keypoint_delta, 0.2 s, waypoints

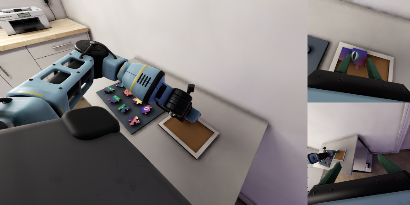R 444 145 -164, 10 64 77, 85 34 -39, 110. L 161 452 370, 41 81 41, 71 0 -71, 46. Base. Head 44 45. Camera 501, 0 71 71, 100 0 0

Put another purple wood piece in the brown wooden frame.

R500500500 L503508496496499504510500492 B500500500
